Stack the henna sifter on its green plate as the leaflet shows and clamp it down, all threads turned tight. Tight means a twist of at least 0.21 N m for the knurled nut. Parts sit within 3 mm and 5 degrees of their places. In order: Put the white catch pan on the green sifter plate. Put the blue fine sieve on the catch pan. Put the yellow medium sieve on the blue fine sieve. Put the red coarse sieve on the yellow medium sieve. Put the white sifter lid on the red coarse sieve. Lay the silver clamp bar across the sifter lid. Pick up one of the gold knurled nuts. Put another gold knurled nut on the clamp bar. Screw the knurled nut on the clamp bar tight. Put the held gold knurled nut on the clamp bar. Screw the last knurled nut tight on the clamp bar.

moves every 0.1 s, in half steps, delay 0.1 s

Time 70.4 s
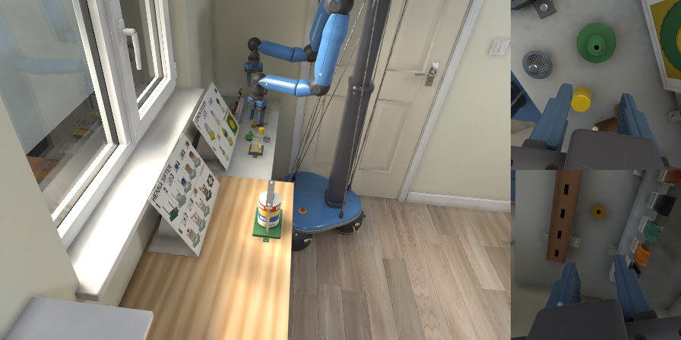C537 R502727743500600500405500468038e582678747 L506751682496600496423499564050e577679645

L495526571506494496500
L495526546504496498500
L497516522
hold
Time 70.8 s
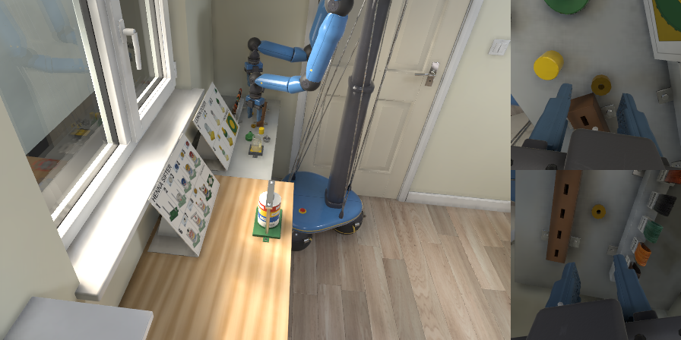C537 R502727743500600500405500468038e582678747 L505757698500600499420500560050e568677653

hold
hold
L498520504
L496542506
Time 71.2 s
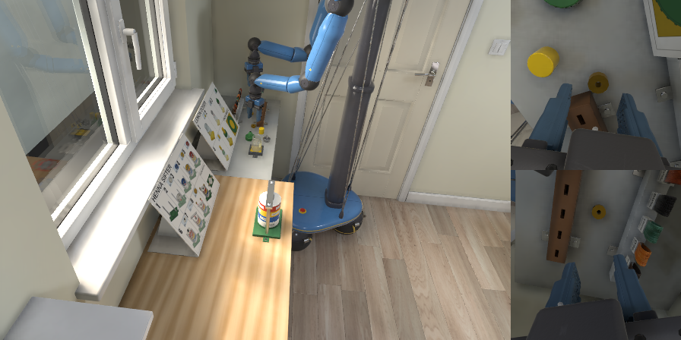C537 R502727743500600500405500468038e582678747 L505758699499600500420500560050e567677653

L496548506
L498544504502500498500
L500536500
L502526498
